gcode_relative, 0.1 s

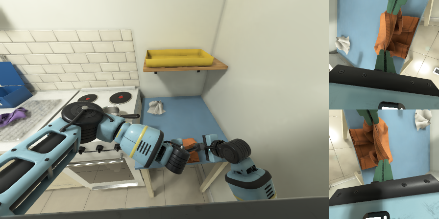R 413 -197 930, 58 32 -75, 78 7 62, 2. L 402 -93 929, 61 -19 -77, -79 -5 -62, 3. Base. Head -3 40. Camera 102 -4 1448, 76 -4 -64, -5 -100 0

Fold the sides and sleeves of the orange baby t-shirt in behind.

T1 G91 G1 X-5.9 Y-0.3 Z-6.2 A0.1 B-1.7 C0.0 S0.0
T2 G91 G1 X-5.5 Y-0.2 Z-5.6 A0.0 B-1.2 C-0.1 S0.0
